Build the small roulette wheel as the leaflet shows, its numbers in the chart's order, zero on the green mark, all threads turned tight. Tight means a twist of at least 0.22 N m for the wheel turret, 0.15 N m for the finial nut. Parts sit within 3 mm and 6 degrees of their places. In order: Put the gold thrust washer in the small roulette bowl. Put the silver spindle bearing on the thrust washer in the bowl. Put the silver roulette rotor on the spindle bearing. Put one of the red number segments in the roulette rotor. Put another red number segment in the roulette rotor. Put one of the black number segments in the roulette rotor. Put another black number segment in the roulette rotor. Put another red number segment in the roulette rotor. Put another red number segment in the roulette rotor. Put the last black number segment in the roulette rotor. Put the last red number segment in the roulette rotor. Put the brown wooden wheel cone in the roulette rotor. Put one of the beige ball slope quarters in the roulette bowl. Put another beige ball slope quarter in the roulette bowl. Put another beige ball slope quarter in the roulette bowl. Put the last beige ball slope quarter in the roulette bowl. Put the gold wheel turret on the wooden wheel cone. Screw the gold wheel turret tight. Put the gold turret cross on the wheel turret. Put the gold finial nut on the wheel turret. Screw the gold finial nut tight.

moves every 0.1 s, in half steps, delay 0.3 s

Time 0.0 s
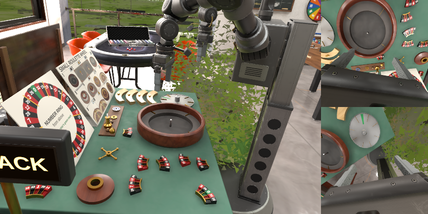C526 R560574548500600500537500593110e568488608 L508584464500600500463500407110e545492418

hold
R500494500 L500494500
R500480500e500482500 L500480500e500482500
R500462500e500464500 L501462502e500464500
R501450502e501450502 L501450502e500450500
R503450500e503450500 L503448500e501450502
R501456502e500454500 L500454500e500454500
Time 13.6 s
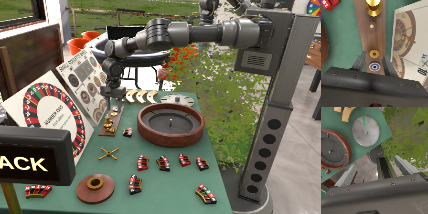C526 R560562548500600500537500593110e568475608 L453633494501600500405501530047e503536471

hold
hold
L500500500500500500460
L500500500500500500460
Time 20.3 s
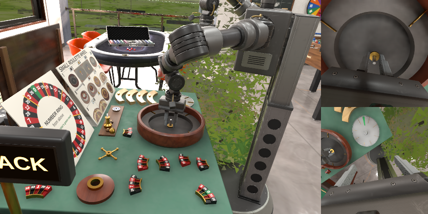C526 R560562548500600500537500593110e568475608 L521634471500600500405500530027e523533419

hold
hold
L500492500500500500515
L500482500
L498464501
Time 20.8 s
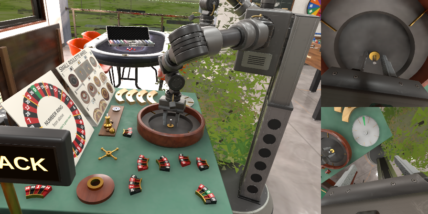C526 R560562548500600500537500593110e568475608 L521634471500600500405500530041e523533419

L492452503
L477446512
L456450524
L429458538e468466545
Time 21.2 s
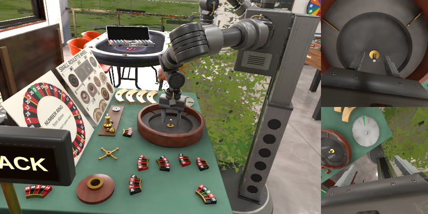C526 R560562548500600500537500593110e568475608 L521631471500600500405500530056e524531419

L407472549e459470556
L391482558e452476574
L384492561
L380496563
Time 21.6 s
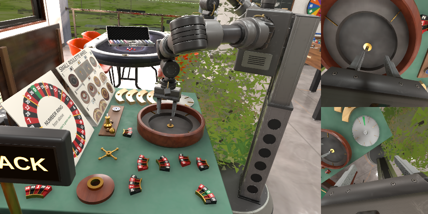C526 R560562548500600500537500593110e568475608 L513621475500600500405500530056e521526422

L380500563
L383500564
L385502562e464504604
L393506557e469506605
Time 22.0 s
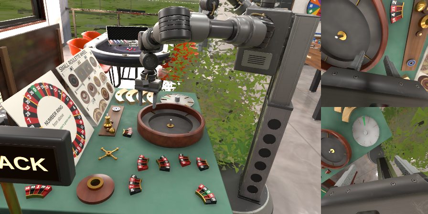C526 R560562548500600500537500593110e568475608 L490619487501600500405501530056e512523437

L404510549500498503500e476512601
L423514540
L440518530
L463528517
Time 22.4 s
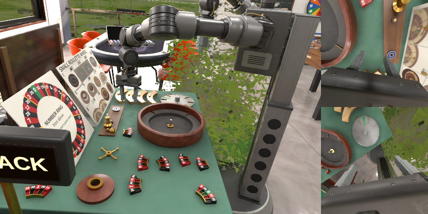C526 R560562548500600500537500593110e568475608 L468619499501600500405501530056e505524458

L481532508
L495528503
L497516500
hold
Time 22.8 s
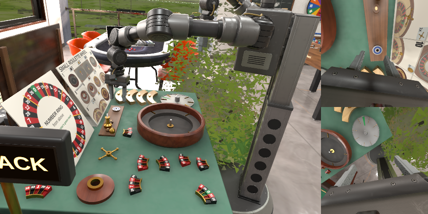C526 R560562548500600500537500593110e568475608 L455623505501600500404500530056e502528474

L502502499
hold
hold
hold
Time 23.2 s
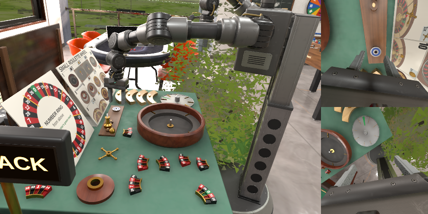C526 R560562548500600500537500593110e568475608 L454627506500600500404500530056e502531476

L498506501
L498512501
L498524504
L493534505
L495538503
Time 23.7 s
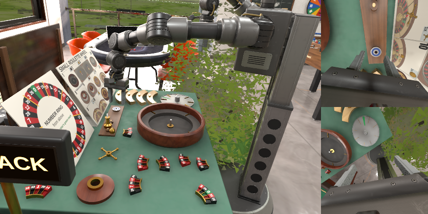C526 R560562548500600500537500593110e568475608 L454627506500600500404500529056e502531476

L497532502
L498524501
L500516500
L500508500
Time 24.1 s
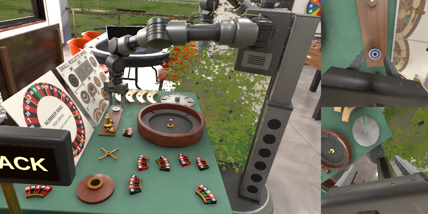C526 R560562548500600500537500593110e568475608 L454633506500600500404500530056e502536480

hold
hold
hold
L500498500500500500460
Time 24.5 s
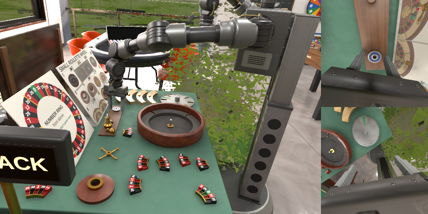C526 R560562548500600500537500593110e568475608 L453637506500600500404500530056e503539481

L500498500500500500460
L500500500500500500460
L500500500500500500460
L500500500500500500463
hold
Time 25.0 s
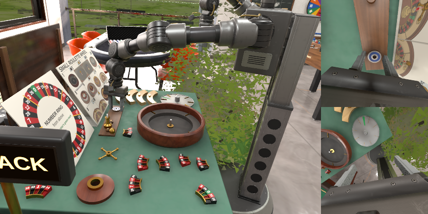C526 R560562548500600500537500593110e568475608 L453637507500600500404500530041e503539481

L500496500
L500488500
L502476499
L504462499
L517454493
L534452483
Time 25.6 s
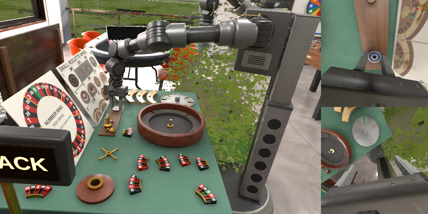C526 R560562548500600500537500593110e568475608 L453636507500600500404500530036e502538481

L560456467
L582460456e514454392
L599464446e524456385
L611466443e532466386
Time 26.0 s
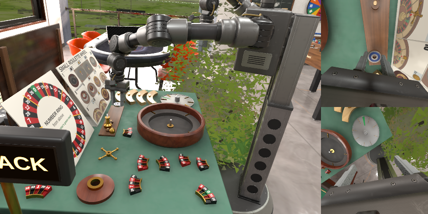C526 R560562548500600500537500593110e568475608 L456628505500600500404500530036e502532473

L618470438
L621470438
L620472437
L622474437
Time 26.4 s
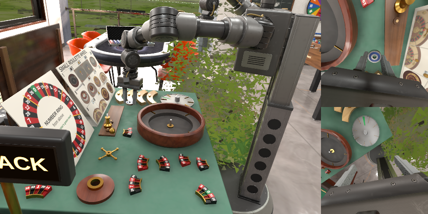C526 R560562548500600500537500593110e568475608 L474621495499600500404499529036e506524451

L615476440e549490421
L605476444
L590480453
L574486462
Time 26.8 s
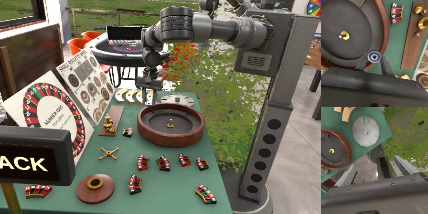C526 R560562548500600500537500593110e569475608 L498615483499600500404499530036e516522431

L553488474
L536492482
L520500490
L509508496
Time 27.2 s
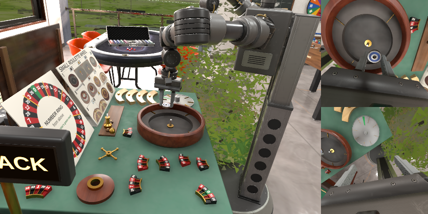C526 R560562548500600500537500593110e568475608 L516611474499600500404499530036e525521418

L502514499
L498514501
L498510501
hold
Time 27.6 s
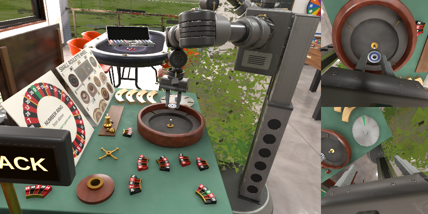C526 R560562548500600500537500593110e568475608 L521610471500600500404500529036e527522415

hold
hold
hold
hold
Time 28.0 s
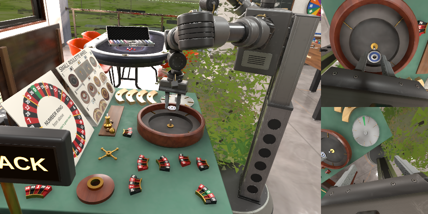C526 R560562548500600500537500593110e568475608 L521613471500600500404500530036e527523415

hold
L500508500
L502518499
L503536500
L501548502
L501548502
L500540500
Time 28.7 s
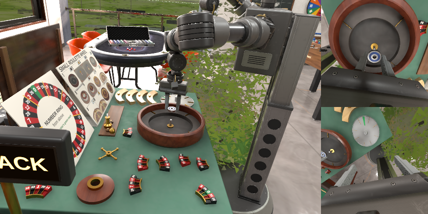C526 R560562548500600500537500593110e568475608 L521614471500600500404500529036e527524416

L500526500
L500516500e496504505
L501510502e498496504
L500508500e497500502
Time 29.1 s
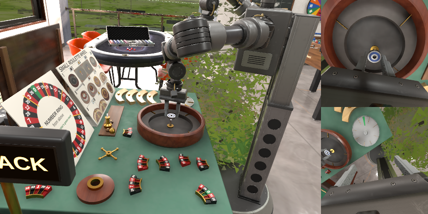C526 R560562548500600500537500593110e568475608 L521623471500600500404500529036e525528417

L500504500
hold
hold
hold
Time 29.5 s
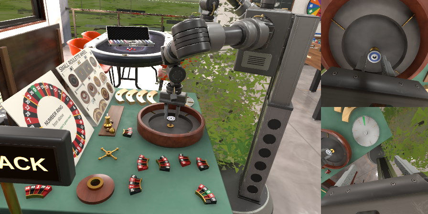C526 R560562548500600500537500593110e568475608 L521626471500600500404500529036e524529418

L501508502
L500518500
L500526500500502500500
L500528500
L500524500
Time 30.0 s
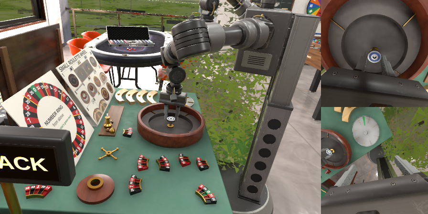C526 R560562548500600500537500593110e568475608 L521627471500600500404500529036e524529418

L500514500
hold
hold
L500500500
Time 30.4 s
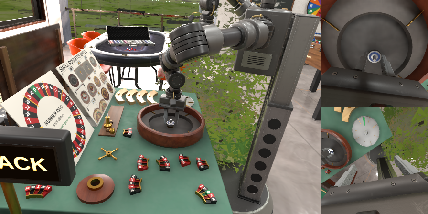C526 R560562548500600500537500593110e568475608 L521632471500600500405500530036e524532419

hold
hold
L501500502500500500513
hold
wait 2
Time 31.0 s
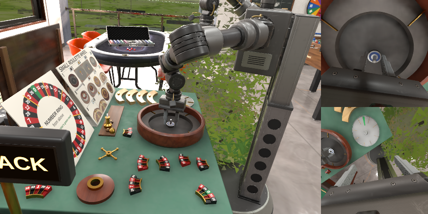C526 R560562548500600500537500593110e568475608 L521633471500600500405500530036e524533419

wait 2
L500490500
L500480500
L500460500
L502446499
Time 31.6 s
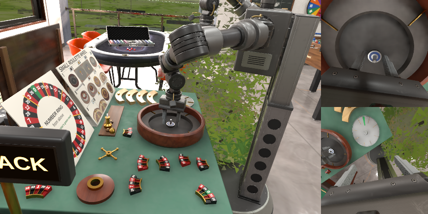C526 R560562548500600500537500593110e568475608 L521633471500600500405500530049e524533419

L500436500
L500436500
L500452500
L500468500
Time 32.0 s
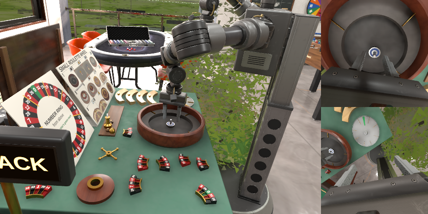C526 R560562548500600500537500593110e568475608 L521625471500600500405500530049e525530417

hold
hold
L500500500
hold
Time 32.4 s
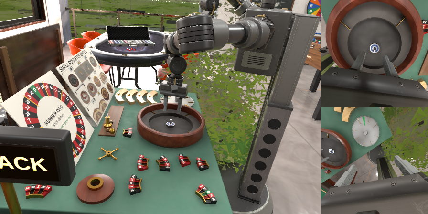C526 R560562548500600500537500593110e568475608 L521616471500600500405500530049e527525416

hold
B500500503
B500500511
B500500522
B500500535
L502500496 B500500546
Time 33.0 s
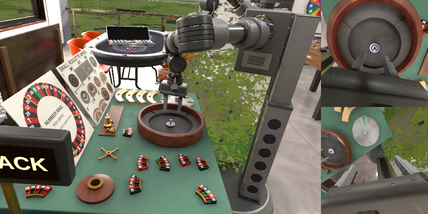C526 R560562548500600500537500593110e568475607 L521616471500600500405500530049e527525415

B500500556
R500500497 B500500564
L502500499500498500500 B500500571
B500500575
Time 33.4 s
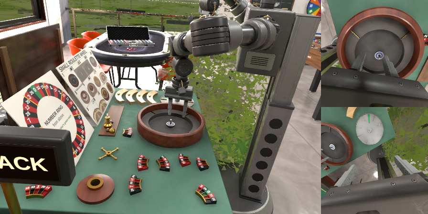C526 R559562541500600500528500596110e561475601 L527616461500600500402500521049e538525406

B500500579
B500500581
B500500580
B500500578
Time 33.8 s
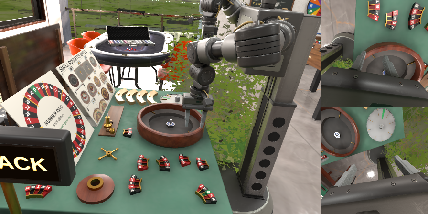C526 R559562524500600500508500600110e549475584 L544616440500600500400500500049e566525388

L501498502 B500500573
B500500568
B500500560
B500500551
